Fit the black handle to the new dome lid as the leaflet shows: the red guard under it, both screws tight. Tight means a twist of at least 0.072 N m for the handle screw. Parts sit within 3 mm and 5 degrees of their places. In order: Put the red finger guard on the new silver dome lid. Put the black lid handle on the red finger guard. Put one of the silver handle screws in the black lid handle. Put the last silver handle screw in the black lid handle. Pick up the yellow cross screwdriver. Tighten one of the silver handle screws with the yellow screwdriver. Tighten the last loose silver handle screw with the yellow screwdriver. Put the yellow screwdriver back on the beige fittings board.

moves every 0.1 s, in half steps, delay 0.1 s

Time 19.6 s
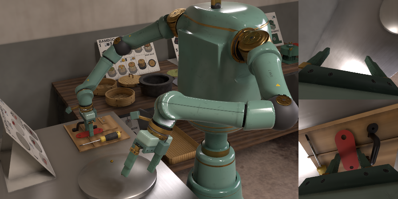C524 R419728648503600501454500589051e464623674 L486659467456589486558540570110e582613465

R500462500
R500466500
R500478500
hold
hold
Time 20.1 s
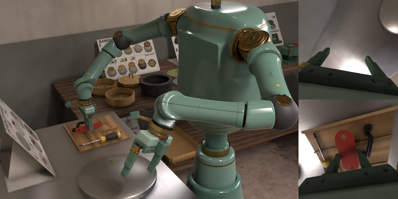C524 R419720648503600501454500589051e463618679 L486659467456589486558540570110e582613465

hold
R503492488499496502500e496488499
R508484473500490508500
R512476451499482518500
R518470430499472527500
R522466408497462532500
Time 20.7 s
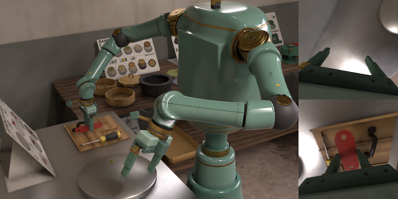C524 R421717642495600501447497585051e463614680 L486659467456589486558540570110e582613465

R527466391495454538500
R529470382497448534500
R532474380501444527500
R536480379503442519500e478500440
R539484378505442512500
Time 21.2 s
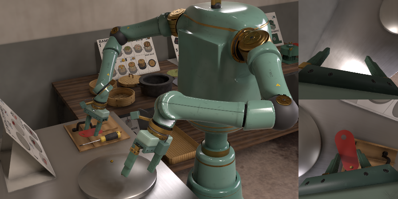C524 R428709613467594489419478554051e460612675 L486659467456589486558540570110e582613465

R541488378509440507500
R541492383512442503500
R543496383514442496500
R546502382520444489500
R547508386526448480500
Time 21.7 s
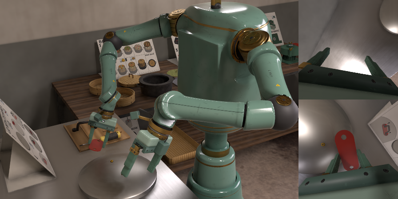C524 R440706581472594479404471500051e455611651 L486659467456589486558540570110e582613465

R545512392527452477500
R541514406525458476500
R539514422522466479500
R528510446514478487500
R516508467508486494500
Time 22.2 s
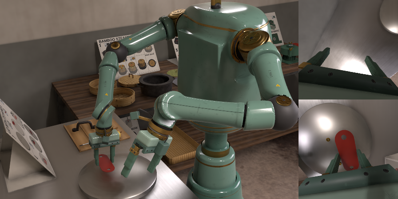C524 R451710553497600496410496456051e463615616 L486659467456589486558540570110e582613465

R506506485
R501502496500498500500
hold
hold
hold
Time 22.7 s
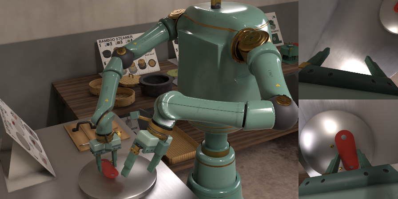C524 R454711549500600500413500450051e468618609 L486659467456589486558540570110e582613465

hold
hold
R498500501
hold
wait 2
R506502508
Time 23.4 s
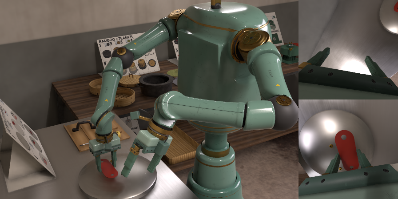C524 R453711549500600500413500450051e468618609 L486659467456589486558540570110e582613465

R514504516
R521506529
R528510539
R528512539
R526514534499498498500
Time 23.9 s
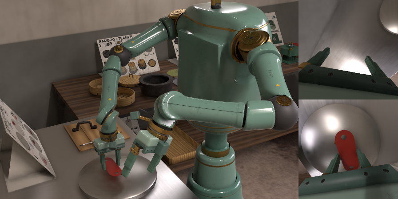C524 R458713555500600500413500450051e465616614 L486659467456589486558540570110e582613465

R519516522
R511516513
R505514505
R501510502
R500508500
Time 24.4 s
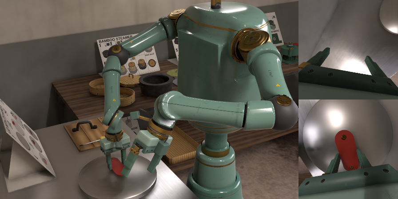C524 R462717560501600499414500449051e463618619 L486659467456589486558540570110e582613465

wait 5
R502500501
hold
hold
R502498501
hold
hold
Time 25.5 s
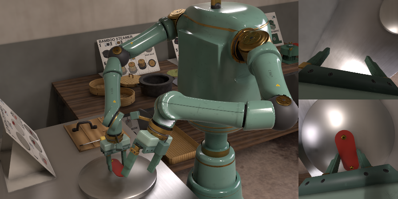C524 R462718560501600499414500449051e464619618 L486659467456589486558540570110e582613465

hold
R500498500502500501505
R500496500
R502492501499500502506
R498482506498502501500
R494472513498506501500
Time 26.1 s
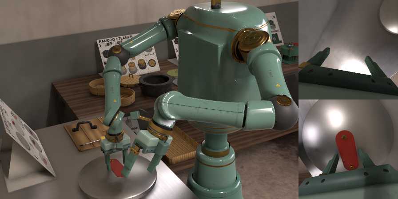C524 R462717560500600499414500450062e463618618 L486659467456589486558540571110e582613465

R486464527496512507500
R477460545490520512497
R465464567482530518509
R455470587477540523500
R449478598475548522497
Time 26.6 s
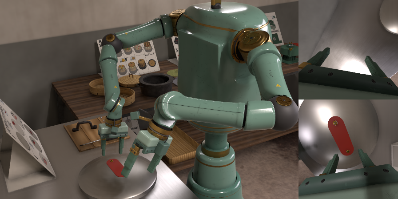C524 R455708572487599490406485468061e456609632 L486659467456589486558540571110e582613465

R450488604474554518496
R449494608478558512500
R448496612483560508497
R449498614487562503500e523500596
R451502615488562497497e526496586
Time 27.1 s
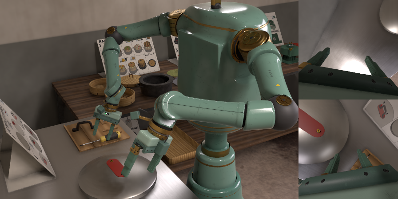C524 R441705601467593483407472524054e456609666 L486659467456588486558540570110e582613465

R448504616491564495500e528498577
R450506617492564498497e529498566
R451506615498562499500
R453510616502560499497
R451514615506558500500
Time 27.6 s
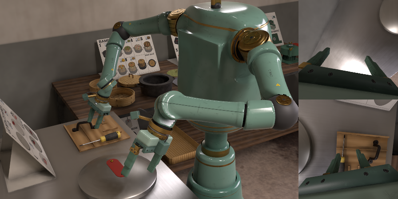C524 R427706632464593498437477575045e464608685 L486659467456588486558540570110e582613465

R453520609510552501500
R457522592510544503500
R466524576510536503500e498512491
R475518551507522504500e495508488
R483514531503512503504
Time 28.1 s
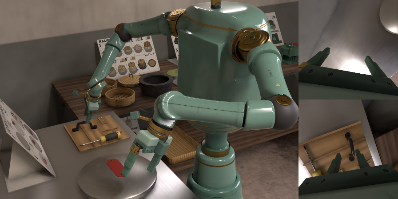C524 R415712657467592520474470592045e466610688 L486659467456589486558540570110e582613465

R492506514501506502500
R499502504499502502497
hold
hold
R501498498500500500496
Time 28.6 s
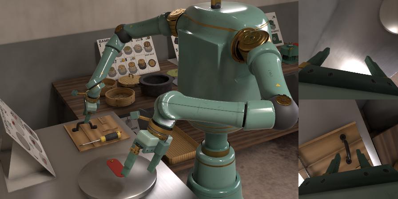C524 R413714660466591522478469593049e465612687 L486659467456589486558540570110e582613465

hold
hold
hold
R498506501502498501497
R495512503502498501496
R492520506
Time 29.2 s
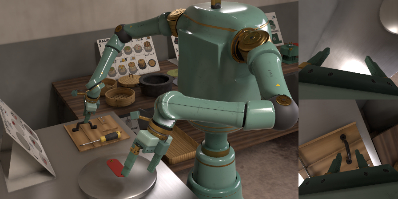C524 R413714660466591522478469592042e465612687 L486659467456589486558540570110e582613465

R490526507501500498497
R490526507
R492524506500500500497
R495516505
R497508503500498500497
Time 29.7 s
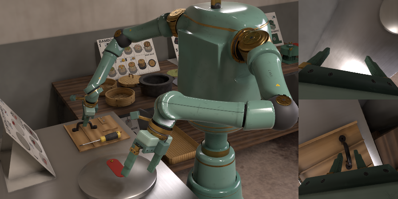C524 R410721662467591523477469592035e465617683 L486659467456589486558540570110e582613465

R498502501
R500500500499500502497
hold
R502500501500500500497
hold
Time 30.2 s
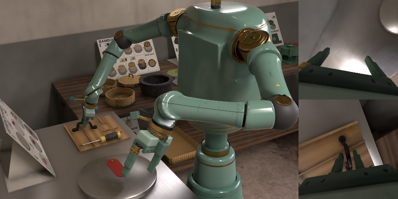C524 R410722662466591522477469592029e465618682 L486659467456589486558540570110e582613465

R500498500500500500474
hold
hold
hold
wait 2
R502484501
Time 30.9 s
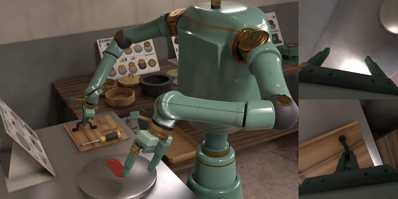C524 R410722662466591522477469592012e465617682 L486659467456589486558540570110e582613465

R502470501
R500462500
R500466500
R500480500
hold
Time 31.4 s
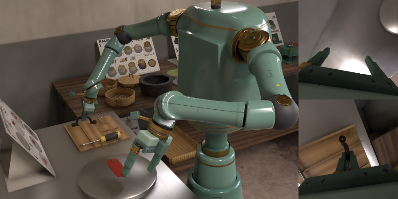C524 R410715662466591522477469592012e465613686 L486659467456589486558540570110e582613465

R500498500
hold
R502498499
R506492487498496499500
R510484472497488497500
R517476447495476496500
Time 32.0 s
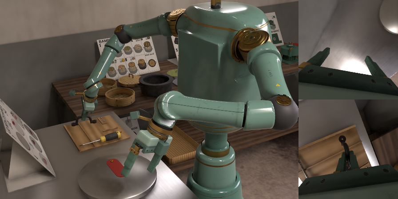C524 R410713660466592521474469592012e465612686 L486659467456589486558540570110e582613465

R524470424492466498500e498480506
R532468401490454499500e492478498
R537468384491446502500
R540472374496438501500
R541476377502436501500
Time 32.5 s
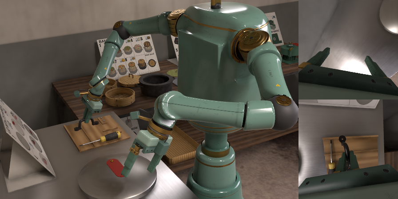C524 R419705635462593500439475575012e464607686 L486659467456589486558540570110e582613465

R543480377508434502500
R542484379509434505500e471492434
R544488375511432505500e469490419
R544492375512432503500e473492411
R545496378510434503500e480494409
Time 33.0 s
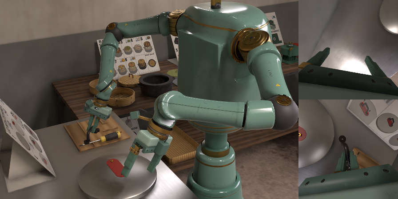C524 R431701601465592484408469522012e457606670 L486659467456589486558540570110e582613465

R545500378506436502500
R546504380501438498500
R546508380497442497500
R541512393493452496500
R535514412493462496500
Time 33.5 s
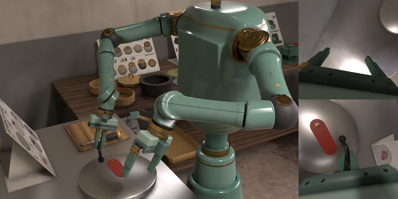C524 R443702568479593469411469466012e454606645 L486659467456589486558540570110e582613465

R526512439492472498500e508512457
R515510463494484498500e506508471
R505504483
R501500496
R502498501499500502500
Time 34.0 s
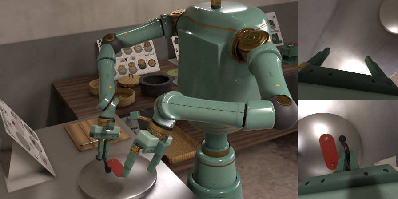C524 R448705556487592462418469452012e456609634 L486659467456589486558540570110e582613465

hold
R499500502500500500500
hold
hold
R510500503
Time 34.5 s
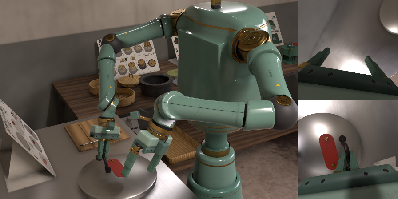C524 R448705556487591462418468452012e456609634 L486659467456589486558540570110e582613465

R521500506
R537502508
R547506511499500498500
R547512511
R540514511
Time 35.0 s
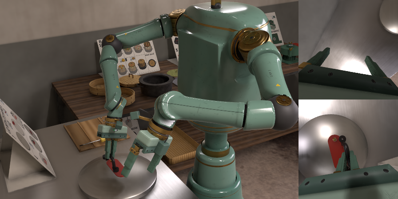C524 R457706558488591461418468452012e456611636 L486659467456589486558540570110e582613465

R525514507
R513516504
R506514502
R502510501
R502508501
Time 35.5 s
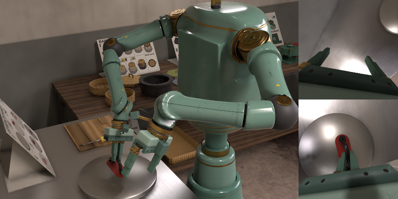C524 R461710559488591461418469452012e457615637 L486659467456589486558540570110e582613465

hold
R499502502
R499502502502500499500
hold
hold
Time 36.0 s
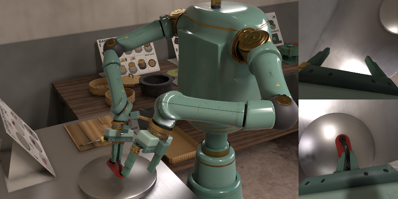C524 R462711559489591461418469452012e457615637 L486659467456588486558540570110e582613465

hold
hold
R500502500502500501514
R500502500500500500505
hold
hold
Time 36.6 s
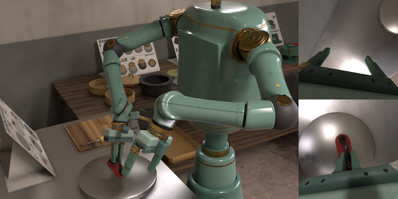C524 R461711559489591461418469452017e457616637 L486659467456589486558540570110e582613465

R502496501499500502511
R502494501
R501492502500500500507
R502482509
R504472516
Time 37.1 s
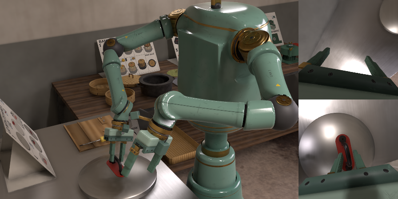C524 R462710559488591461418469452032e457615637 L486659467456589486558540570110e582613465

R501462532502504501500
R497458547504508499500e487462538
R489464570508514502500e488460549
R479474588510520503503e493466562
R473486604511526505500e499476570
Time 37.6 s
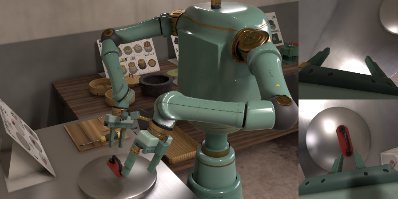C524 R460700573484593466415470457034e454607647 L486659467456589486558540571110e582613465

R467498617512532508494e504484574
R465506623512536508500
R466510621510536507500
R468512622507538504500e528512593
R467514624504540501500
